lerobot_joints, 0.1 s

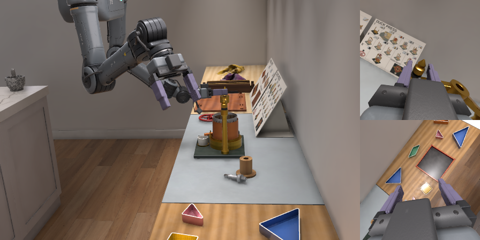R joints 4 7 39 116 14 -90 -9, 407 -596 475, 39 -38 -84, -69 -72 0, 94. L joints -12 2 1 71 17 28 24, 493 346 259, 97 26 -2, 26 -94 22, 40. Torso joints 729. Base. Camera 551 -1642 758, -14 94 -30, 99 12 -5
{"right_j1.pos": 4.0, "right_j2.pos": 7.1, "right_j3.pos": 39.2, "right_j4.pos": 115.5, "right_j5.pos": 14.3, "right_j6.pos": -90.3, "right_j7.pos": -9.1, "right_grip.pos": 100, "left_j1.pos": -11.8, "left_j2.pos": 2.3, "left_j3.pos": 0.7, "left_j4.pos": 70.8, "left_j5.pos": 16.8, "left_j6.pos": 28.1, "left_j7.pos": 23.7, "left_grip.pos": 43, "t1.pos": 728.9, "forward.pos": 0.0, "left.pos": 0.0, "turn_left.pos": 0.0}

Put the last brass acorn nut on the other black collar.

{"right_j1.pos": 4.1, "right_j2.pos": 7.1, "right_j3.pos": 39.2, "right_j4.pos": 115.5, "right_j5.pos": 14.3, "right_j6.pos": -90.3, "right_j7.pos": -9.1, "right_grip.pos": 100, "left_j1.pos": -11.8, "left_j2.pos": -1.4, "left_j3.pos": 7.1, "left_j4.pos": 71.5, "left_j5.pos": 9.0, "left_j6.pos": 28.7, "left_j7.pos": 41.7, "left_grip.pos": 43, "t1.pos": 729.0, "forward.pos": 0.2, "left.pos": -0.2, "turn_left.pos": 0.0}
